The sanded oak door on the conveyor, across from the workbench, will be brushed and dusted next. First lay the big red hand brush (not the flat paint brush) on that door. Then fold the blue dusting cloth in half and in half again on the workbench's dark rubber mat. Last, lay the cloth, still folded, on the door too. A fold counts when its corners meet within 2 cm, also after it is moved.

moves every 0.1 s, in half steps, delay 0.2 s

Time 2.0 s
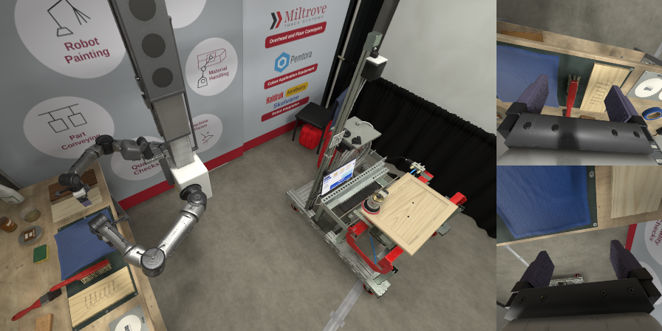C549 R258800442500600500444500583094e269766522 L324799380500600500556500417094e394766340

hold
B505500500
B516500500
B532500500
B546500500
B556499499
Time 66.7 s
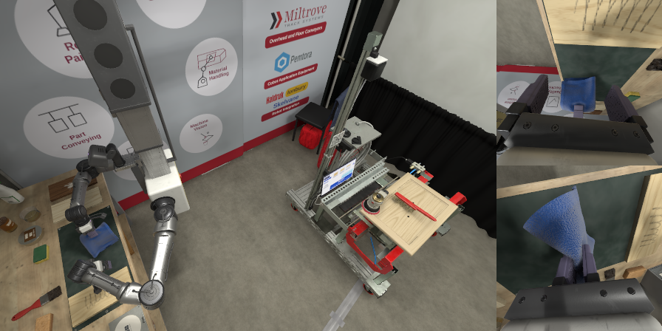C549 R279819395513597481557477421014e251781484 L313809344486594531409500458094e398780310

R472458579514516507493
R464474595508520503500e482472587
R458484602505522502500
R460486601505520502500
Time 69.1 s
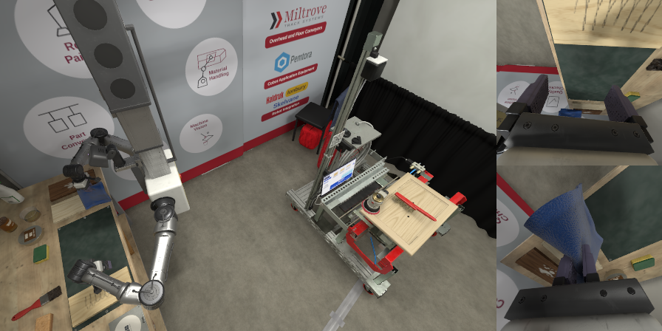C549 R255800459500600500517500401013e253766540 L313809344486594531409500458094e397780310

R500500500502534499500
R500500500502538499500
R500500500500538500500
R500500500500538500500
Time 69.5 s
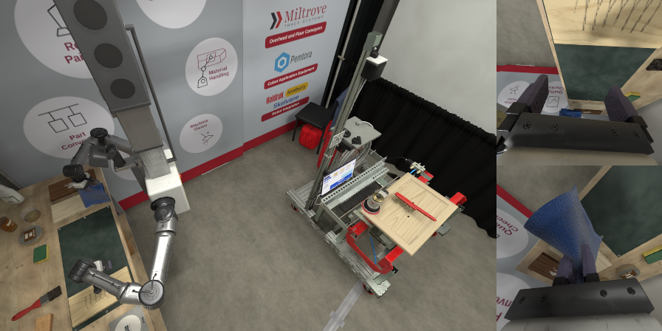C549 R255800459500600501497501400013e253766539 L313809344486594531409500458094e397780310

R500500500500538500500
R500500500500538500500e502490499
R500500500500540500500
R500498500500540500500
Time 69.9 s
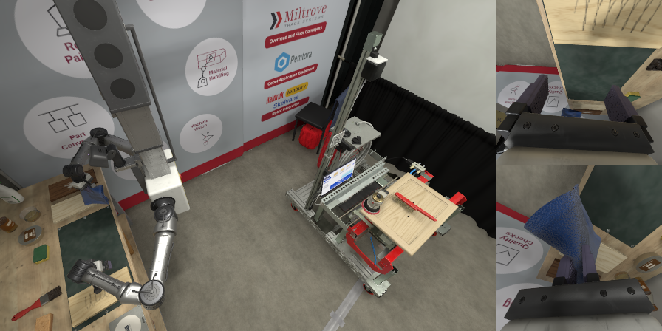C549 R255800458500600500470500404013e253765539 L313809344486594531409500458094e397780310

R500500500500538500500
R500500500500538500500
R500500500500538500500
R500500500500538500500
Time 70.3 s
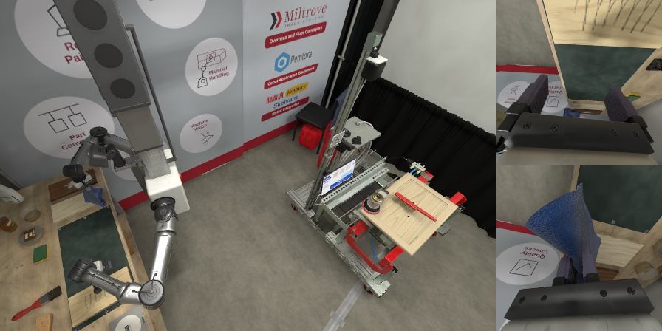C549 R255800459500600500445500416013e253764539 L313809344486594531409500458094e397780310

R500500500500538500500
R500500500500538500500e503490501
R500498500500538500500
R500498500501538502500
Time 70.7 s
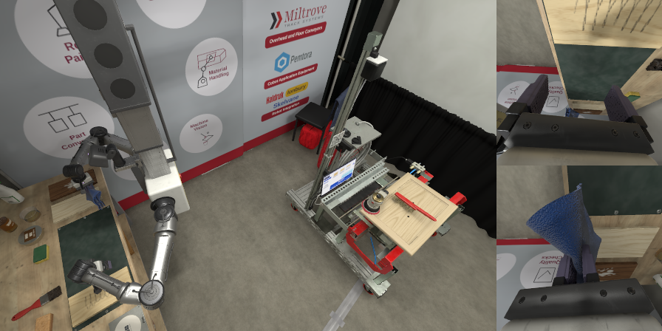C549 R255800459500600500427500432013e253763540 L313809344486594531409500458094e398780310

R500500500501538502500
R500500500500538500500
R500500500500538500500
R498500501500540500500
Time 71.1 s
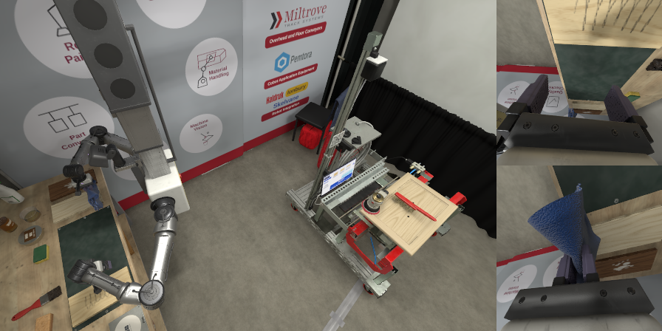C549 R255800459499600501411500454013e254762540 L313809344486594531409500458094e397780310

R500500500500538500500
R500500500500536500500
R500500500500534500500e503490501
R500500500500526500500
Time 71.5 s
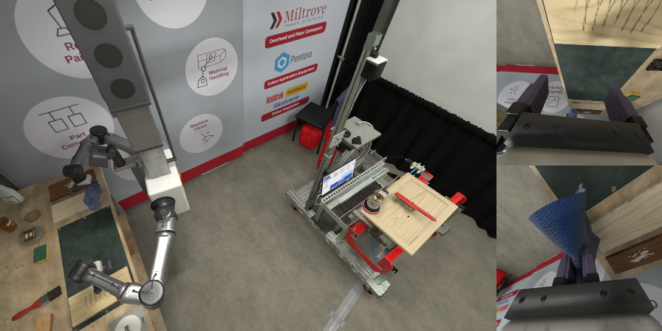C549 R255800459500600501401500483013e254761540 L313809344486594531409500458094e397780310

R500498500500516500500
hold
hold
hold
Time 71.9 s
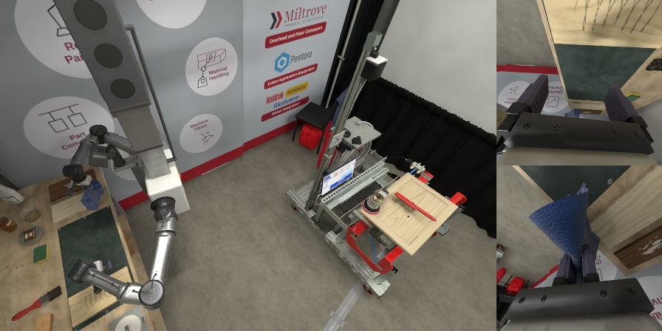C549 R255800459500600501400500499013e254760540 L313809344486594531409500458094e397780310

hold
hold
hold
B498500497
